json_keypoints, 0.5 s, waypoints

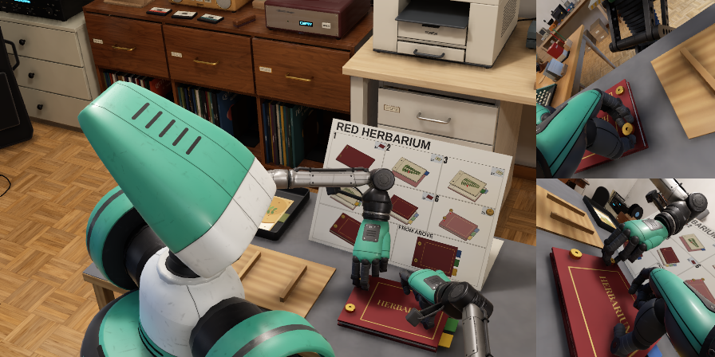R 534 38 29, 7 34 -94, 18 92 34, 34, tips 16 12 109, 16 78 108, 6 44 75, -10 40 66, -22 39 60. L 504 165 34, 1 1 -100, 76 65 1, 18, tips 14 -31 124, 24 -63 125, 5 -65 126, -10 -43 56, -22 -41 51. Base. Camera -260 -784 1131, 41 72 -56, 84 -53 -7
{"right": {"points": [526.4, -2.6, 141.8, 529.6, 12.9, 19.9, 539.4, 62.4, 38.2], "thumb": [16.0, 12.0, 108.5], "index": [16.0, 77.8, 107.8], "middle": [6.2, 43.7, 74.5], "ring": [-9.6, 40.4, 66.2], "little": [-21.5, 39.1, 59.7]}, "left": {"points": [502.9, 163.5, 153.7, 518.1, 177.2, 33.9, 489.3, 152.7, 33.4], "thumb": [13.6, -31.2, 124.2], "index": [23.9, -63.5, 125.1], "middle": [5.2, -64.5, 125.6], "ring": [-10.1, -42.6, 56.2], "little": [-21.8, -41.5, 50.8]}, "base": [0.0, 0.0, 0.000]}

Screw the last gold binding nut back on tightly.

{"right": {"points": [526.5, -4.8, 133.9, 528.6, 9.4, 11.3, 539.3, 63.0, 31.5], "thumb": [16.5, 6.4, 107.3], "index": [16.0, 77.7, 107.9], "middle": [6.2, 43.7, 74.6], "ring": [-9.6, 40.4, 66.3], "little": [-21.4, 39.1, 59.9]}, "left": {"points": [503.8, 164.0, 153.2, 496.9, 189.1, 33.3, 510.6, 139.9, 33.1], "thumb": [14.8, -25.1, 124.2], "index": [24.0, -69.9, 125.2], "middle": [6.2, -71.1, 124.8], "ring": [-10.1, -40.8, 62.2], "little": [-21.3, -39.9, 55.5]}, "base": [0.0, -0.1, -0.001]}
